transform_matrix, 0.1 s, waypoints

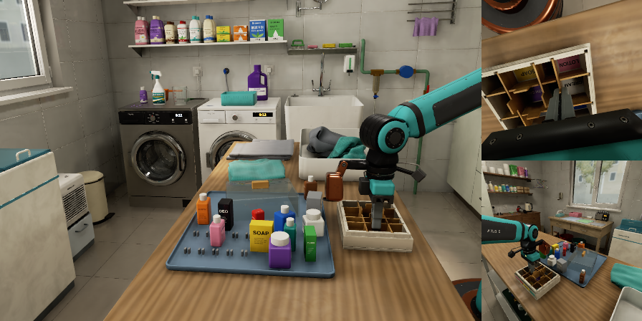R 477 244 865, 0 0 -100, -13 99 0, 2. Base. Camera 541 1151 1293, 28 -91 -29, -96 -29 -3
matrix: -0.992 -0.126 0.001 0.477 -0.126 0.992 -0.002 0.244 -0.001 -0.002 -1.000 0.865; gripper: 0.002
base: 0.000 0.000 0.000

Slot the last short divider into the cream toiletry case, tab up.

matrix: -0.992 -0.125 0.015 0.477 -0.125 0.992 0.001 0.244 -0.015 -0.001 -1.000 0.865; gripper: 0.012
base: 0.000 0.001 0.000
